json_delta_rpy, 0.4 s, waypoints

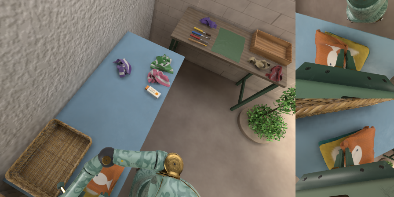R 508 -15 112, -6 -35 -93, -16 -92 36, 7. L 367 10 114, -6 -35 -93, 16 92 -36, 7. Base. Camera 284 -177 1148, 1 -44 -90, -96 -26 12

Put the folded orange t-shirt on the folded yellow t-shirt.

{"right": {"position": {"x": 5.1, "y": 23.7, "z": -23.9}, "rotation": {"roll": 0.6, "pitch": -0.3, "yaw": -0.1}, "grip": 0.05}, "left": {"position": {"x": 4.8, "y": 24.0, "z": -23.8}, "rotation": {"roll": 0.6, "pitch": -0.3, "yaw": 0.0}, "grip": 0.05}, "base": {"forward": 0.0, "left": 0.1, "turn_left": 0.0}}
